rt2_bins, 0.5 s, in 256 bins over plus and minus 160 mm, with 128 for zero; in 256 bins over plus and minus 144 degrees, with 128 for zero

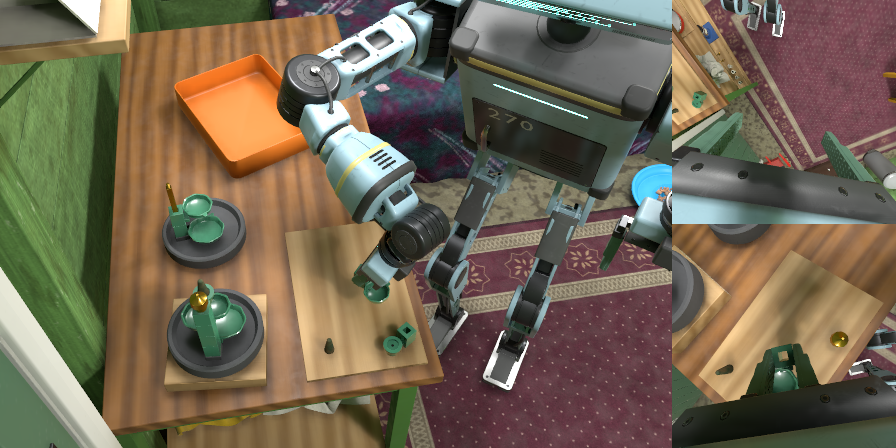R 494 -155 893, 0 -46 -89, -100 2 -1, 25. L 440 263 1124, 0 0 -100, 0 100 0, 110. Base. Camera 1113 160 1880, -54 -33 -77, -52 85 0

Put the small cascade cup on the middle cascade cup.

0 139 41 178 128 128 143 255 128 128 128 128 128 128 0 128 128 128
